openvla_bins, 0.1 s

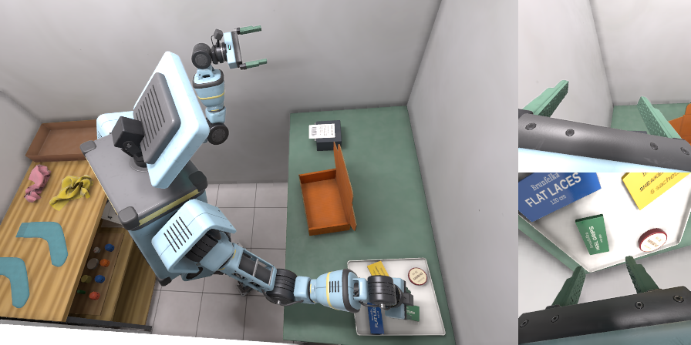R 475 423 984, 64 45 62, 19 -88 44, 65. L 6 -442 1060, 98 -17 -4, 16 98 -10, 110. Base. Camera 1229, -19 -48 -85

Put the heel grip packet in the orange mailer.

128 129 128 128 128 128 151 128 128 128 128 128 128 255 128 128 128
